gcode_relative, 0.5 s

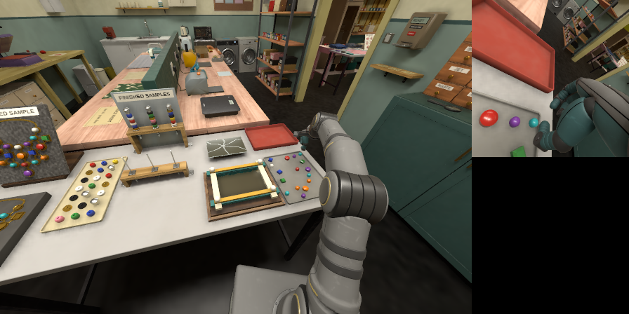R 650 -53 67, 0 0 -100, 100 -6 0, 14, tips 14 21 91, 14 58 91, 6 36 62. Base. Head 8 42. Camera 39 170 528, 73 10 -68, 14 -99 0

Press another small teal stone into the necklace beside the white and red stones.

G91 G1 X10.4 Y-8.8 Z-31.9 A0.0 B0.3 C-0.4 S14.0
